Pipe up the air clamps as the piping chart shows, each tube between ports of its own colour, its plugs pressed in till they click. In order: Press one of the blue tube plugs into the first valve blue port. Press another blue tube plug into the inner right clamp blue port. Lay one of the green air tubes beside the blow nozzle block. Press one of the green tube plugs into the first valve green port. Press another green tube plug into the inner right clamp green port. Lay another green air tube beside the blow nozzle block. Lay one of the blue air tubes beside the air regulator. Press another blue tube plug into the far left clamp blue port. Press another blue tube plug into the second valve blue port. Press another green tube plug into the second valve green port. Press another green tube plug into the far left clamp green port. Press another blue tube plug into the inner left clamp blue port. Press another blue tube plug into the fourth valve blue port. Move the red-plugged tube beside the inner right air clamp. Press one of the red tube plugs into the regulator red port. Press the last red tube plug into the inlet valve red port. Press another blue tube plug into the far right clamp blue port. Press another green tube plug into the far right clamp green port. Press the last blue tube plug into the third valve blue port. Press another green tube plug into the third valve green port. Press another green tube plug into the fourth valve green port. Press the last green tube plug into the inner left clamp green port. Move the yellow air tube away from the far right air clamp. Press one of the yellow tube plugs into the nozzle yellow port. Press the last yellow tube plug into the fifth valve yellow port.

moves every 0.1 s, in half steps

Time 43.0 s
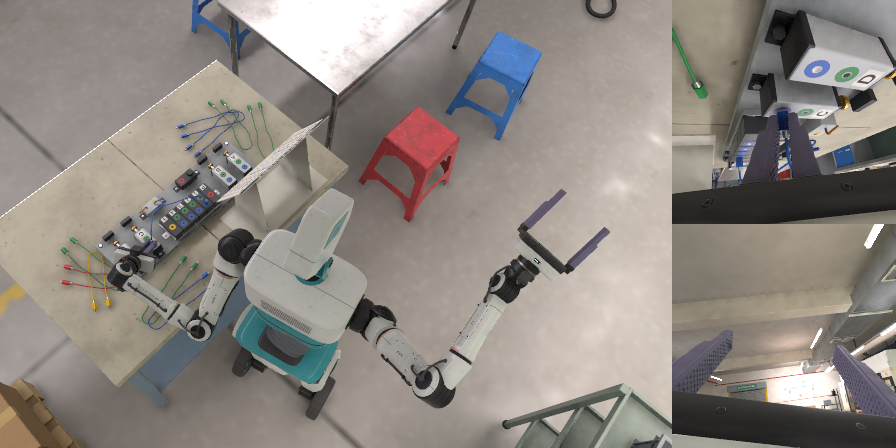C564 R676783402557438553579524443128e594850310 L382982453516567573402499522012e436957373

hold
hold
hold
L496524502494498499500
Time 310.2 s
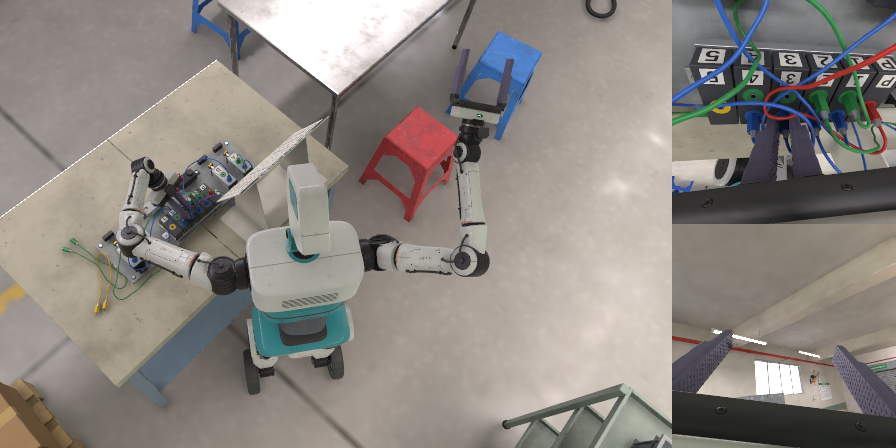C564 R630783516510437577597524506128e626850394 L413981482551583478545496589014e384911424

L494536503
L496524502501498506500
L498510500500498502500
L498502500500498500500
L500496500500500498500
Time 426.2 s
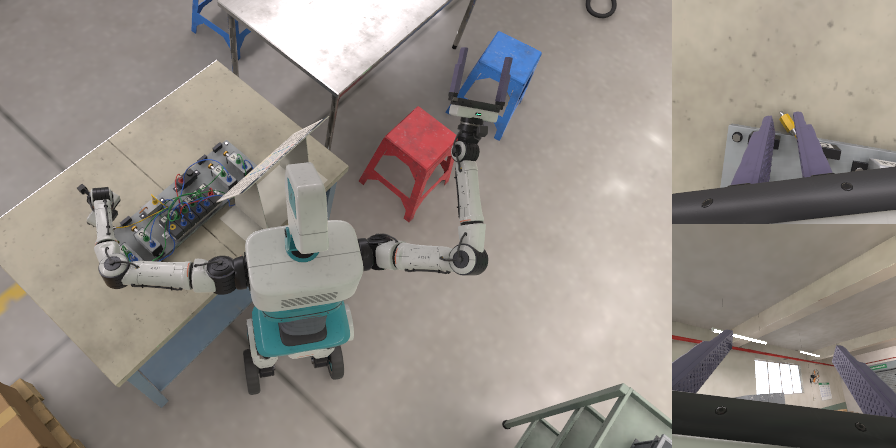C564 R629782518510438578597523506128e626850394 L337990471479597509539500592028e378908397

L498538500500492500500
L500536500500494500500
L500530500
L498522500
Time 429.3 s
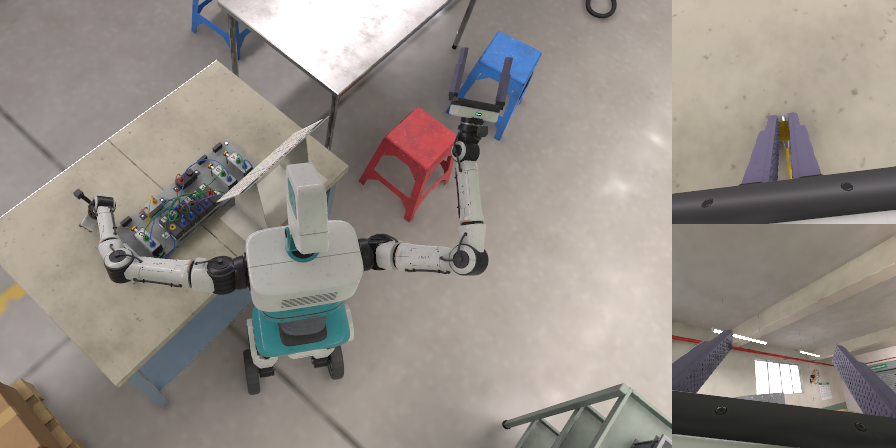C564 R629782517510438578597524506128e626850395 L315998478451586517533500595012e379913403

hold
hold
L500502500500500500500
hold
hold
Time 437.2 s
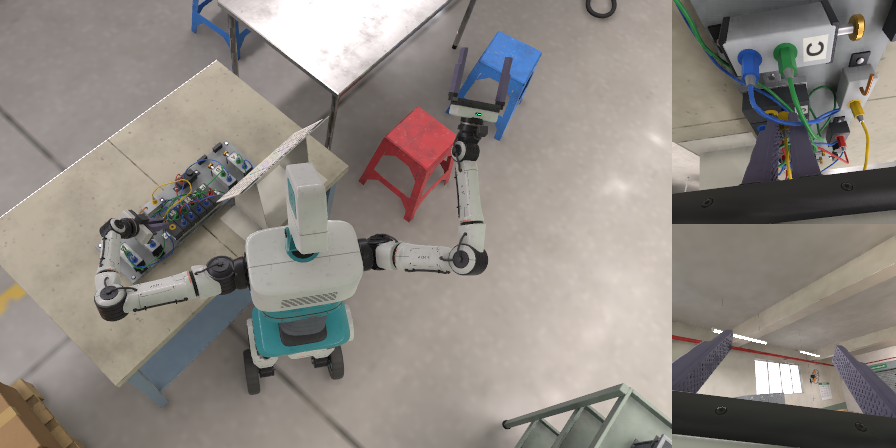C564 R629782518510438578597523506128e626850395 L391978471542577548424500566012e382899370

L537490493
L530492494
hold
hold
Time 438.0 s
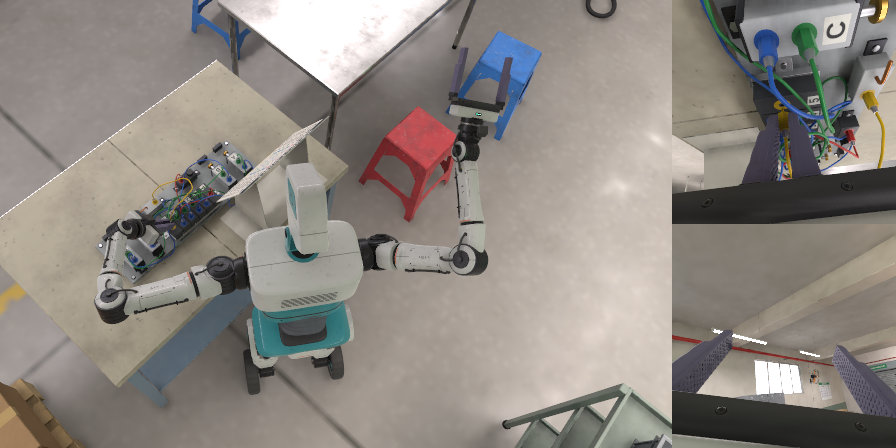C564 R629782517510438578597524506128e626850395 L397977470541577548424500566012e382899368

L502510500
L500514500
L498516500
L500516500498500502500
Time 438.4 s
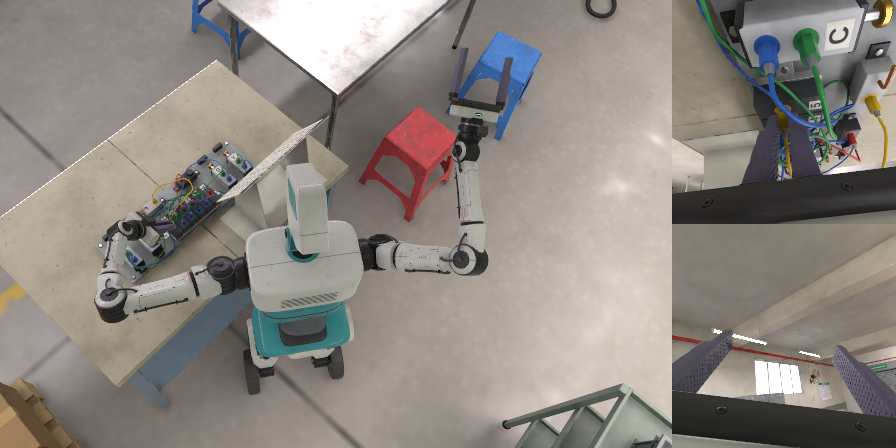C564 R629782517510438577597524506128e626850395 L397979470542577548425499566012e382899369

L500514500
hold
hold
L498518498
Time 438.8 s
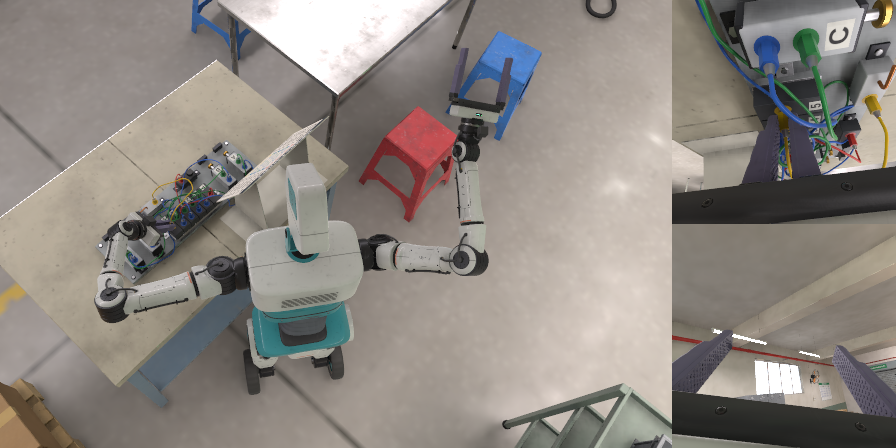C564 R629783517510438577597524506128e626850395 L397980470541577548425499566012e382899369

L498524498496500502500
L498528498494500503500
L498534498
L498538496493498505500
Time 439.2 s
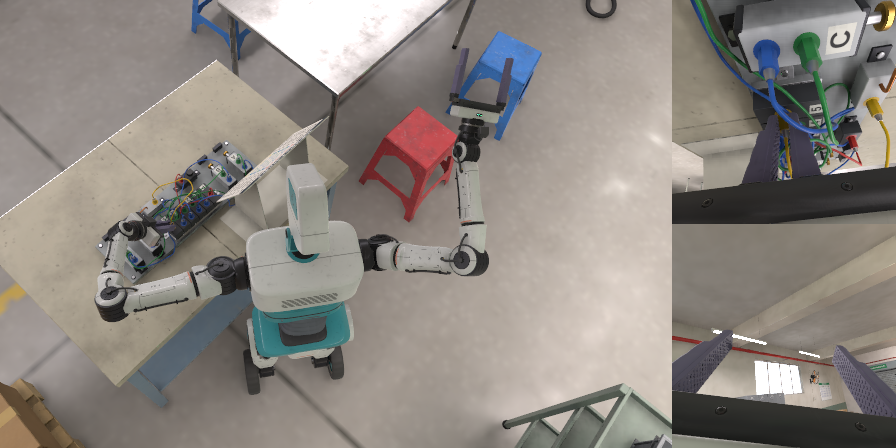C564 R630783517510438577597524506128e626850395 L397981470541577548425499566012e382899370

L498538496
hold
L496540497
hold
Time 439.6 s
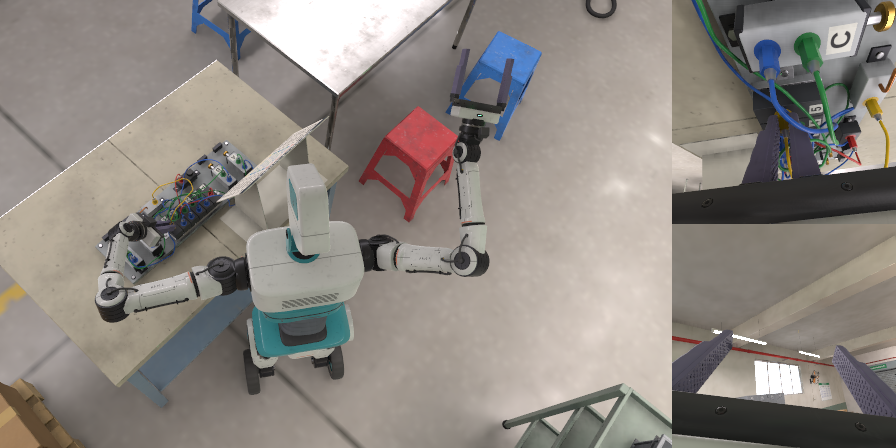C564 R630783517510438577597524506128e626850395 L397981470541577549424499565012e382899370

L498538496
L498526498494500503500
L500514500496500500500
L500506500498500500500
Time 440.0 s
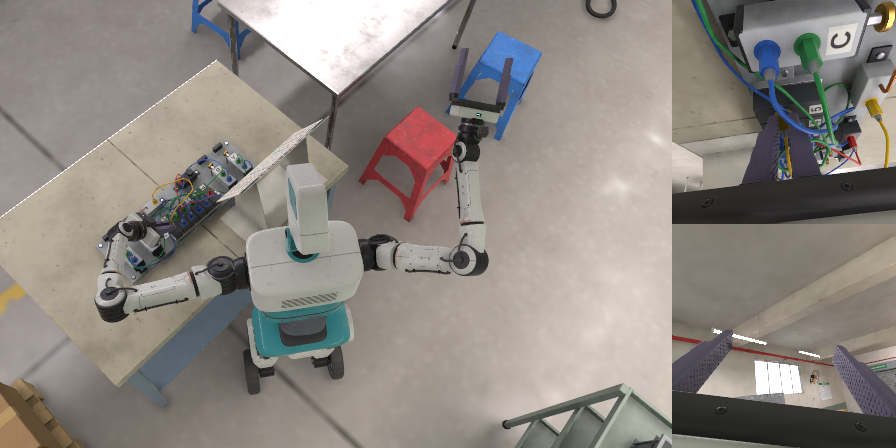C564 R629783517510438577597524506128e626850395 L397981470541577549424499565012e382899370

L502500502500500500500
L502498502
hold
hold
L502498502500500498514
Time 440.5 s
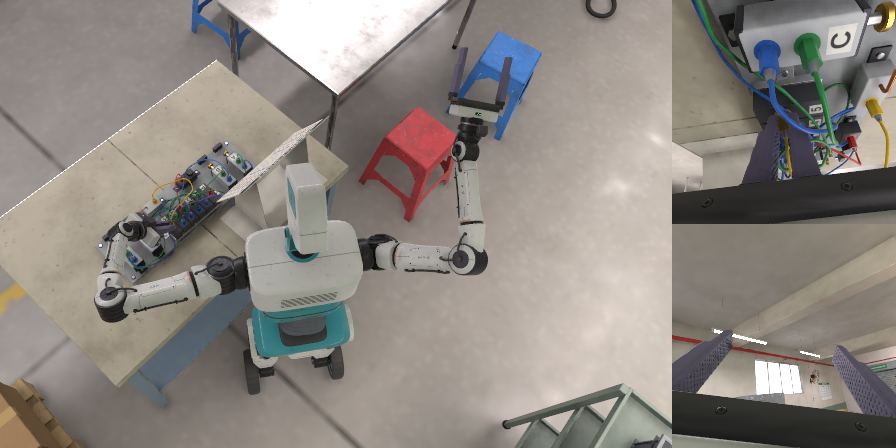C564 R629782518510438578597523506128e626850395 L397981470541577549424499565012e382899369

hold
hold
hold
hold
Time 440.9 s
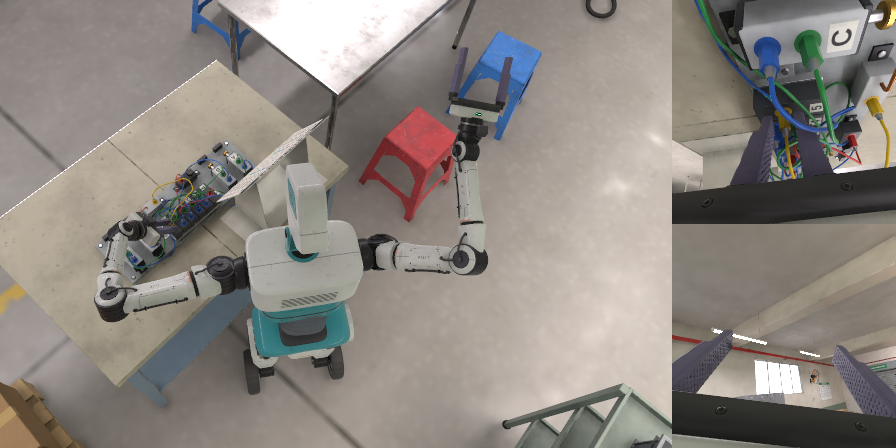C564 R629782518510438578597524506128e626850395 L397980470542577549424500565026e382899370

hold
L496496497
L484472484
L472444467e517494456
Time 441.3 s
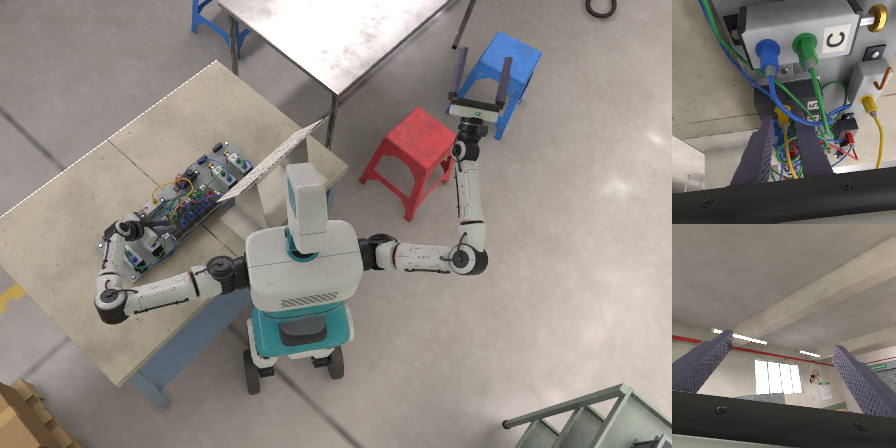C564 R629782518510438578597524506128e626850395 L395976468542577549424500565026e383898368

L460420453
L453406445
L451400442
L452396441
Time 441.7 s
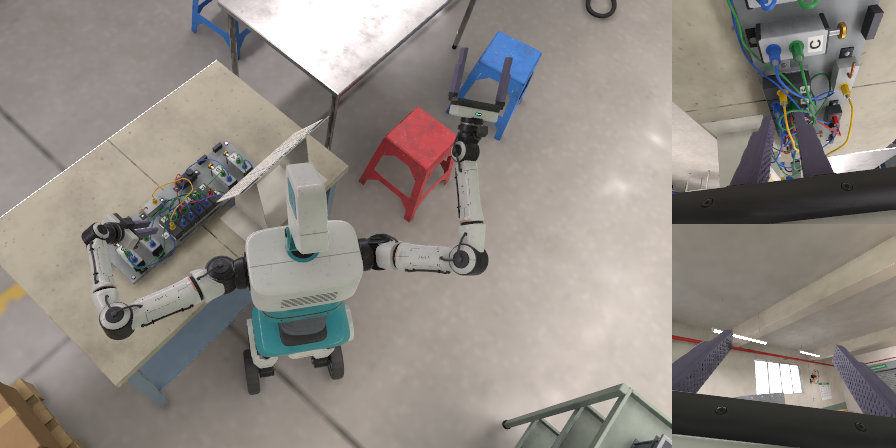C564 R629782518510438578597524506128e626850394 L385955456541577549424500565026e388896356

L458394441502500498500
L473392443
L506392449502500498500
L537394455
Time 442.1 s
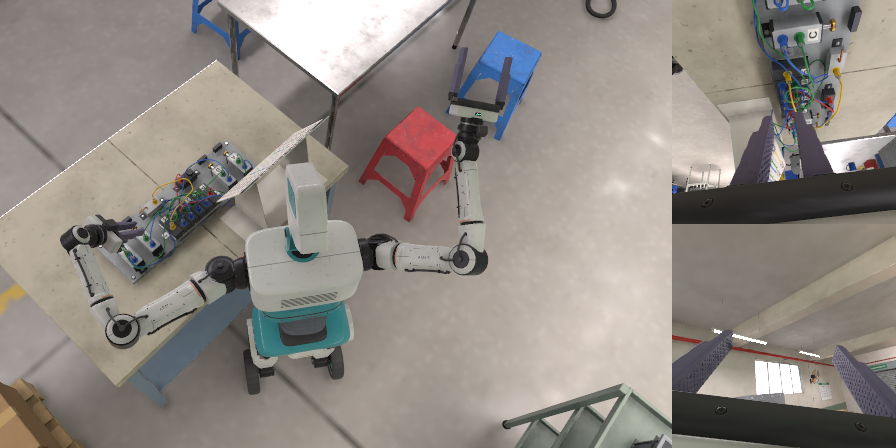C564 R629782518510438578597524506128e626850395 L382932444542576550424499565026e393894349

L545404460
L540420467498502500500
L531440476496502500500
L522458483498502500500
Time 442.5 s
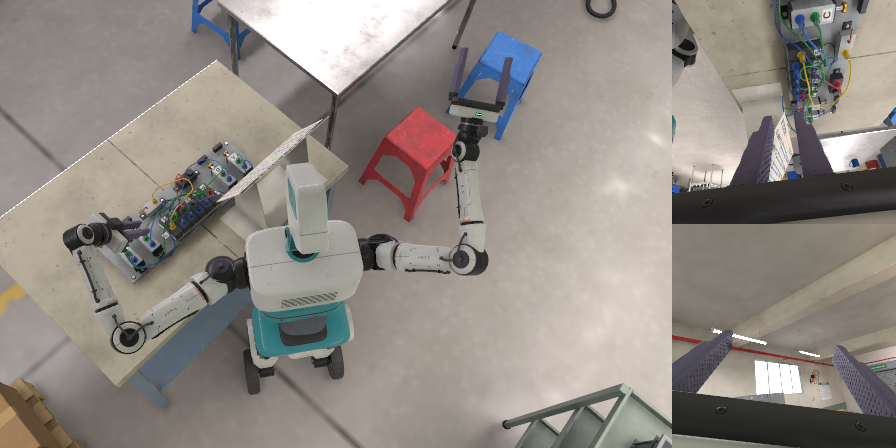C564 R629782518510438578597524506128e626850395 L390916437541577549424499565026e397892344

L511478491
L504492498
hold
hold
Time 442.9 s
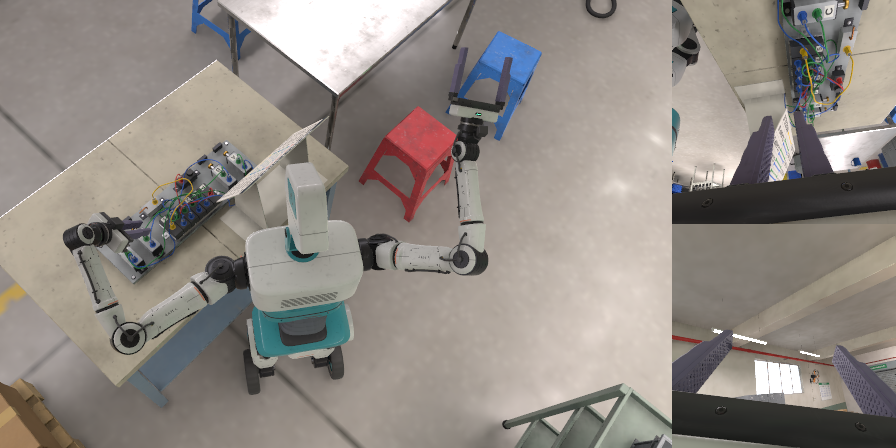C564 R629782518510438578597523506128e626850395 L391914436541577549424499565026e398892344

hold
hold
hold
hold
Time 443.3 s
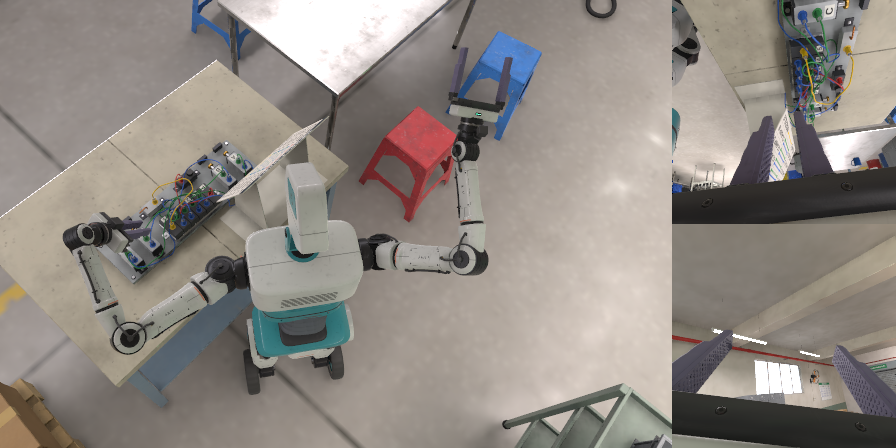C564 R629782518510438578597524506128e626850394 L391914436542577549424500565026e398892344

hold
hold
hold
hold
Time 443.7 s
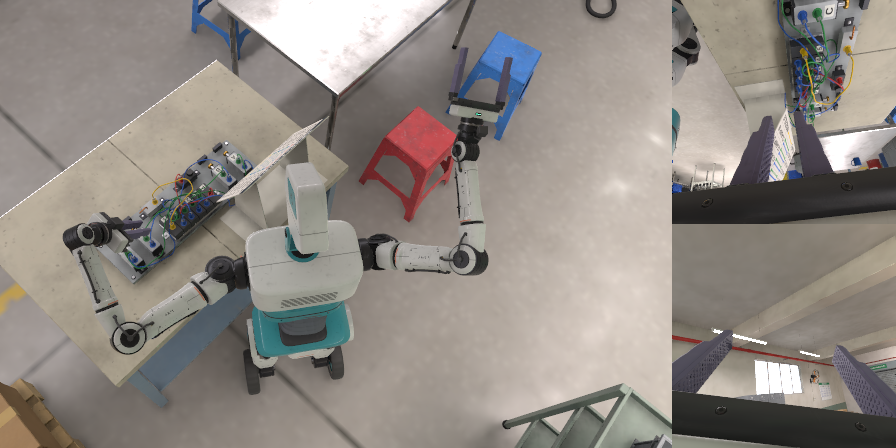C564 R629782518510438578597524506128e626850394 L391914436542577549424499565026e398892344

done
